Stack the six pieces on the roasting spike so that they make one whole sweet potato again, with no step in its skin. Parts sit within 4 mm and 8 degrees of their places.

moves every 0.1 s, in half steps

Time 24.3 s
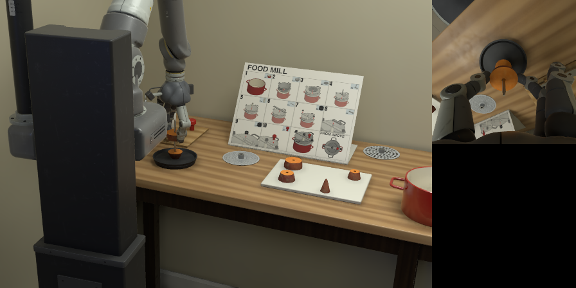C522 R469678713499600501447498585051t500461676i530601674m500535678r470600675e462523660

R498562499
R501544498
R501528498
R500512500
hold
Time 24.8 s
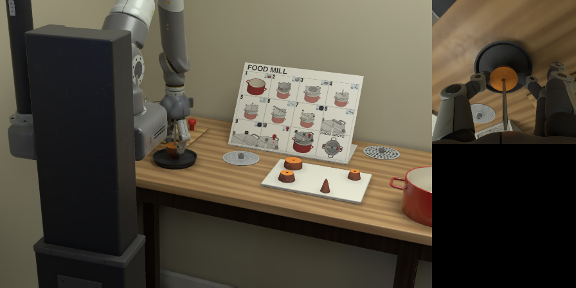C522 R469687712499600502447498585051t500461676i530601674m500535678r470600675e464530667

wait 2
Rt500504499i500503498m500494499
R500502500t500499500i500501500m500499500
Rt500498500m500501500
Rt500497500m500503500
Rt500496500m500504500
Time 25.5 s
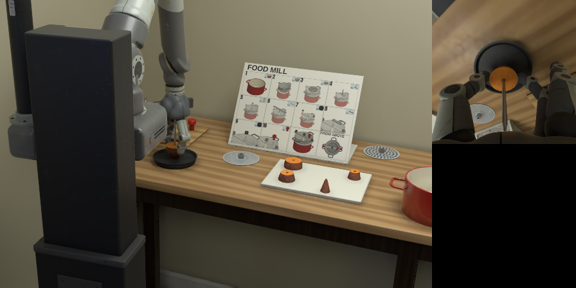C522 R469687713499600502447498585054t500459676i530602674m500537678r470600675e464530667

R501496498t500492500i500507496m500509500r500507496
R500476500t500490500i500513491m500511500r500514491
R500452500t500492500i500511492r500514491
R500424500i500515489r500514490
R503404499i500512491r500513490
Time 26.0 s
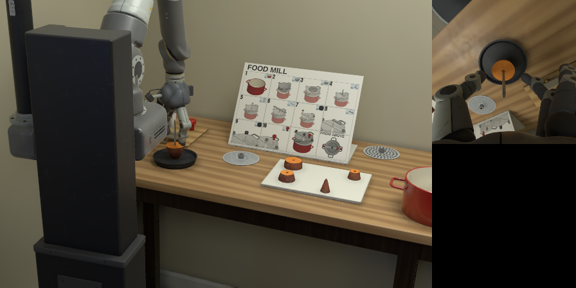C522 R469674713499600502447498585076t500449676i530617663m500548678r470616665e462523661

R507404499i500510492r500510492
R517416496m500501500r500507494
R546446494i500503497
R576474491497498501500
R597500487497496501500
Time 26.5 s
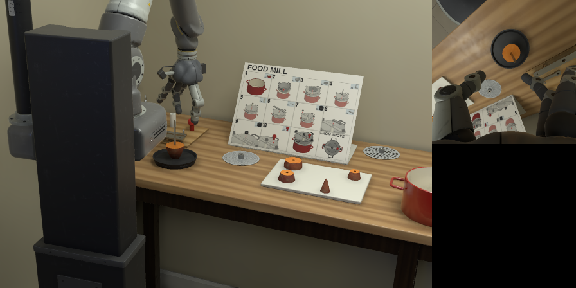C522 R482658711499600502446498584077t500449676i530622659m500549678r470624657e464514648

R606516487500494500500i500503497
R607524485
R605522484500496500500
R605522484498496499500
R607522485501496498500
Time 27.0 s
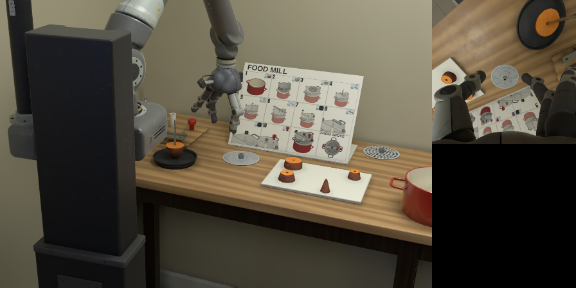C522 R511664707498600501442498581077t500449676i530622659m500549678r470625657e480521648

R604522486501496498500
R604522486501496498500
R605522484501496498500
R605522484500496500500
R605522484500496500500
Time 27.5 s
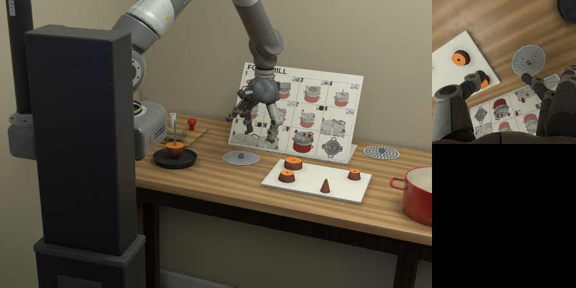C522 R540671703498600501438498579077t500449676i530622659m500549678r470625657e496531647

R604524486501496498500
R601528487501496498500
R592532488501496498500
R563536490
R533534495
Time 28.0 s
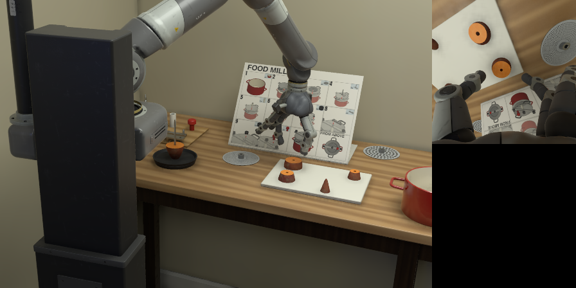C522 R563680700498600501436498577077t500449676i530622659m500549678r470625657e510545646

R512520498
R502506501
hold
hold
R498512499t500505500i500503497m500495500
R498526499
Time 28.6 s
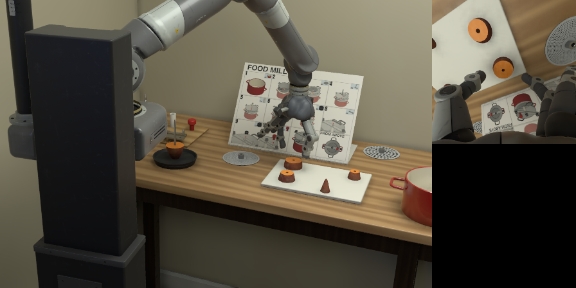C522 R564682700499600501436498577076t500449676i530622659m500548678r470625657e512548647

R500534500t500505500m500495500
R499536502t500505500i500503497m500495500
R499532502t500505500m500495500
R498526499t500505500m500495500
R501518498t500505500m500495500
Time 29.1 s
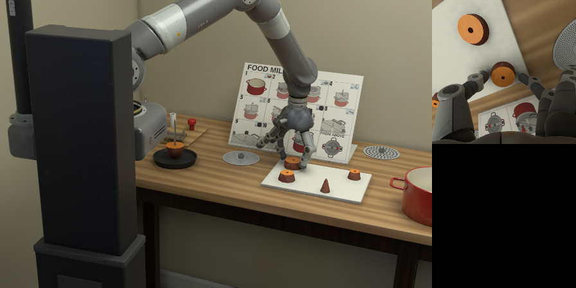C522 R564690700499600501436498577062t500456676i530621660m500541678r470625657e514554649

R500510500t500505500m500495500
Rt500505500m500495500
Rt500505500m500495500
Rt500501500m500499500
Rt500503499i500503498m500494498r500498502
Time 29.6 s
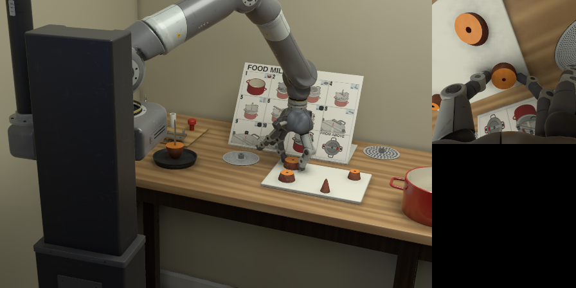C522 R564692700499600501436498577053t500461676i530621660m500537679r470625657e514555649

Rt500506499i500499501m500489498r500493506
Rt500508498i500494505m500487497
R500496500i500492506r500493506
R500480500t500509498i500491507m500488497r500492506
R496458500500498500500i500492506r500492506
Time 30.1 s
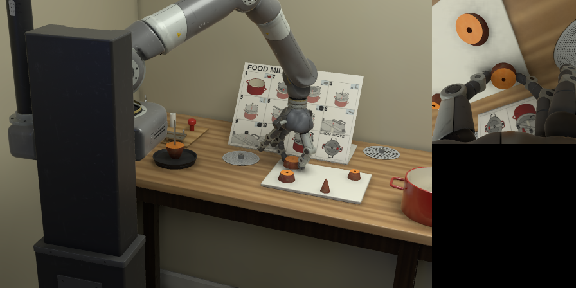C522 R564691700499600501436498577051t500461676i530614666m500535678r470616664e514553648

R480440502i500492505r500492506
R456434505500498500500r500492505e461440499
R431444509500496500500
R412458512500494500500i500495503r500497502
R405466513499494502500i500493504r500496502
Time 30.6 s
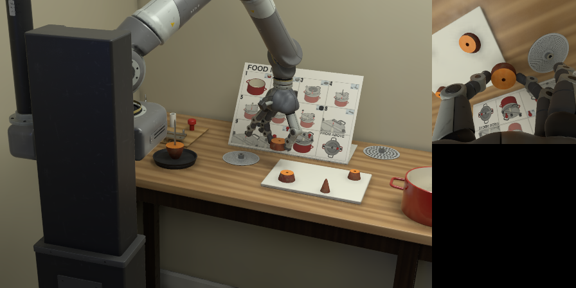C522 R550676702500600502433498574051t500461676i530606671m500535678r470606671e503538647

R403470513497494501500
R403472513497494501500r500498501
R402472514499494502500i500497501r500497501
R402472514500494500500
R403472513500494500500
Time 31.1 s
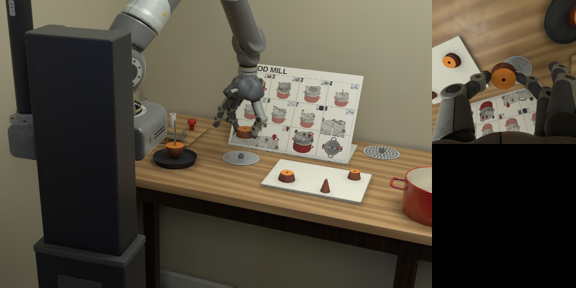C522 R523668705500600502429499570050t500461676i530598675m500535678r470601674e489525648

R403472513499492502500i500497501r500496502
R403472513499492502500i500497501r500495502
R403472513499494502500
R402470514499494502500
R405470513499494502500
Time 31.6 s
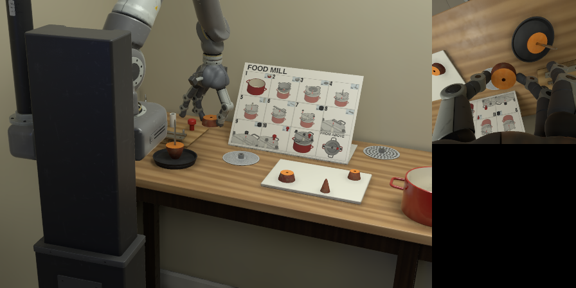C522 R495660709499600501425498566050t500461676i530595676m500535678r470595676e474517646

R405472513499494502500
R405476513500494500500
R410480511500492500500
R435492509
R461506505
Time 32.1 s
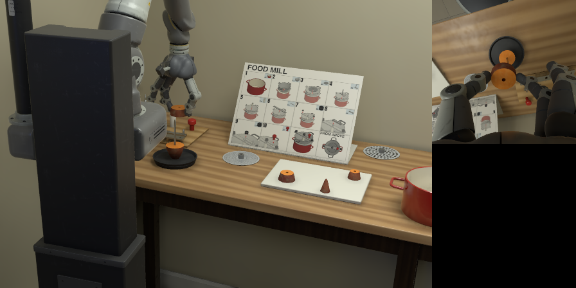C522 R472654712500600501421499561050t500461676i530595676m500535678r470595676e463512645

R481508503499500502500
hold
hold
hold
R502508501
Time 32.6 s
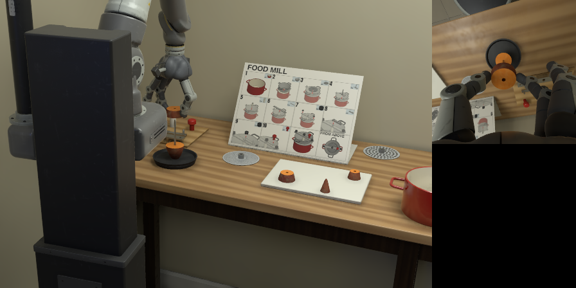C522 R469655712499600501421498561050t500461676i530595676m500535678r470595676e462512646

R501518503
R502524501
R500528500
R500532500
R500540500
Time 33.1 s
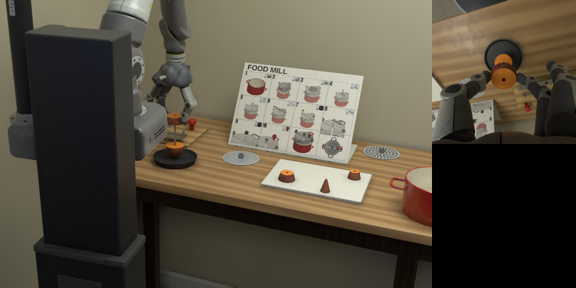C522 R469662712499600501421498561050t500461676i530595676m500535678r470595676e464516651

R500554500
R501564498
R500558500
R500548500
R500534500
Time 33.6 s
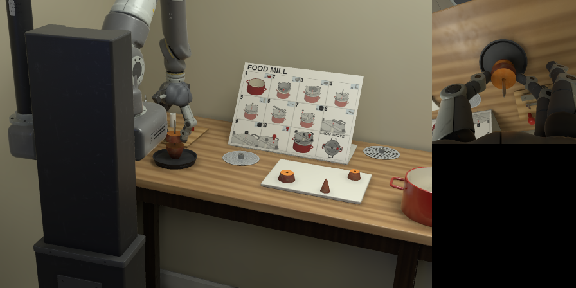C522 R469678712499600501421498561050t500461676i530595676m500535678r470595676e466524660

R500522500
R501510498
hold
hold
hold
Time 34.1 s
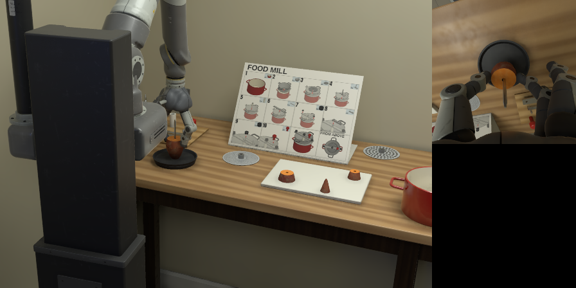C522 R469681712499600501421498561050t500461676i530595676m500535678r470595676e467526662

R500500500t500506499m500491498
R500502500t500502500m500497500
Rt500499500m500501500
R500498500t500498500m500502500
R500480500t500496500m500503500
R500456500t500495500m500504500
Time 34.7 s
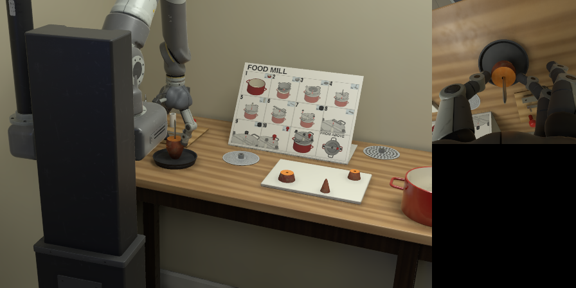C522 R469678713499600501421498561056t500459676i530595676m500538678r470595676e466525661

R500428500t500495500i500514493m500506500r500514493
R503412497i500520489r500520489
R517416492i500522486r500522486
R535432485i500516489r500516489
R563456475499502502500i500512491r500511491
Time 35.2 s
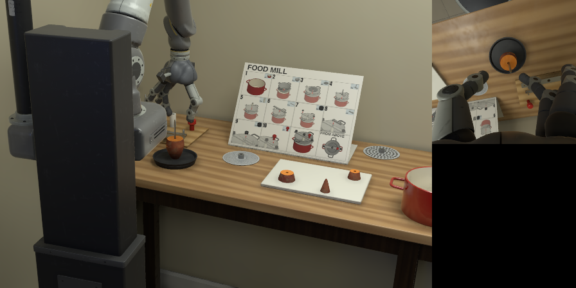C522 R473658711499600502421498561065t500455676i530617663m500543678r470617663e465514647

R585480465499506502500i500507494r500507494
R594498458i500503497
R596506459498504499500r500505496
R594514460498504499500i500503497r500505496
R593520462500506500500i500503497
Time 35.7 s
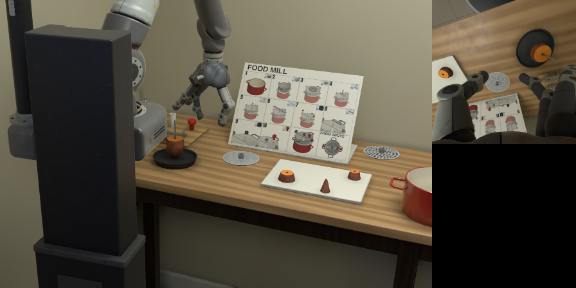C522 R501658699498600501424498565065t500455676i530620661m500543678r470624658e475513640

R594524460501506498500
R594526460501504498500r500501499
R592528459500504500500i500503497
R591530461500504500500
R589530460499504497500i500503497r500502498
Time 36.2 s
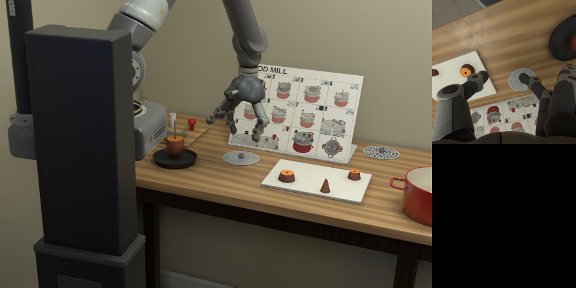C522 R527666688498600501427498568065t500455676i530618663m500543678r470623658e490519637

R589530460499506497500i500503497
R591530461i500503497
R591530461500504500500
R586534463501506498500i500505496e547538492
R577540468e543540497
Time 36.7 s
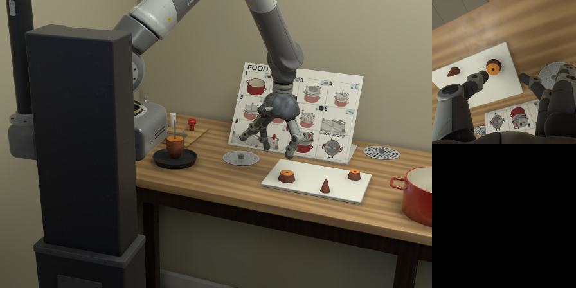C522 R551675677498600501430498571065t500455676i530617664m500543678r470623659e504529634

R551540478501502498500
R527536488i500505496
R509520495i500505496
hold
hold
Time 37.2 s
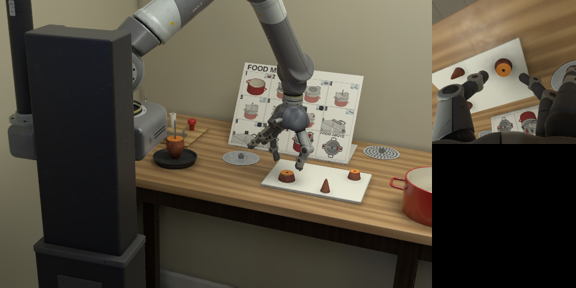C522 R557681675499600501430498572065t500455676i530624658m500543678r470623659e510535634

R499500502
Rt500504500m500496500r500502498
R499512502t500505500m500495500
R500524500m500495500
R500534500t500505500m500495500
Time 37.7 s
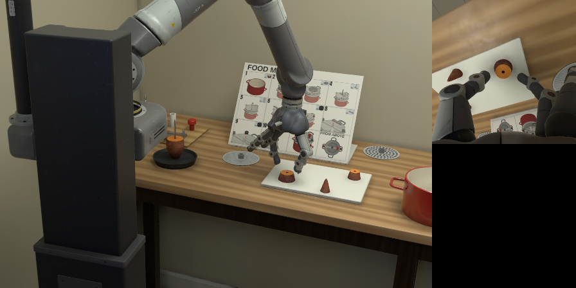C522 R557685675499600501430498572057t500459676i530625657m500539678r470622659e511537635

R499538502t500505500m500495500
R497532501500502500500t500505500m500495500
R498526499t500505500m500495500
R501516498500500500500t500505500m500495500
R500510500t500505500m500495500
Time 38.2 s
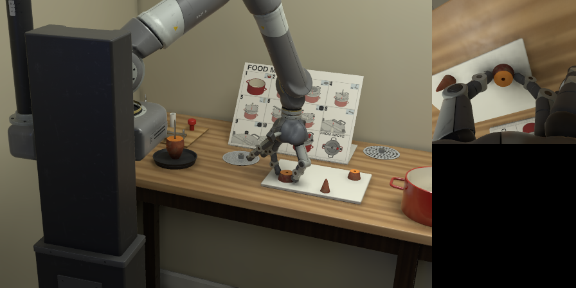C522 R556692675499600501431498572045t500464676i530625657m500532678r470622660e514542637

Rt500505500m500495500
Rt500501500m500498500
Rt500503499i500498502m500494498r500501499
Rt500506498i500493506m500489497r500498502
Rt500507498m500487496r500493505
Rt500507498i500492506m500488497r500491507
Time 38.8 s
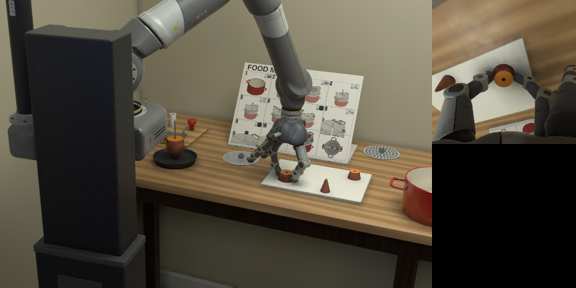C522 R556692675499600501431498572040t500467676i530620661m500530678r470619662e514543637

R500496500t500508498i500492506m500488497r500492506
R500480500i500492506r500496503
R497458501i500492505r500499501
R480438506500498500500i500492505
R458430517i500492505r500499500
